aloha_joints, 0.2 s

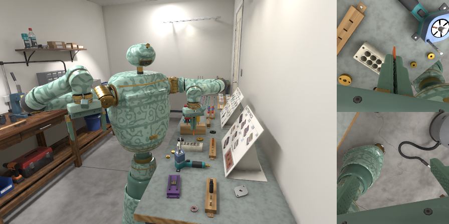R joints 152 85 -121 120 162 -141 91, 328 -413 325, 0 0 -100, 0 -100 0, 110. L joints 95 42 -88 129 127 -111 -81, 348 141 192, 0 -1 -100, -41 -91 1, 2. Torso joints 373. Base. Camera 1080 -610 613, -75 59 -29, 63 78 -4
[1.657, 0.735, -1.534, 2.258, 2.215, -1.937, -1.411, 0.02, 2.656, 1.479, -2.117, 2.086, 2.829, -2.463, 1.593, 1.00, 0.373, 0.000, 0.000, 0.000]

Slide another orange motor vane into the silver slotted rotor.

[1.676, 0.624, -1.510, 2.219, 2.255, -1.959, -1.492, 0.00, 2.657, 1.479, -2.117, 2.087, 2.830, -2.463, 1.593, 1.00, 0.373, 0.000, 0.000, 0.000]
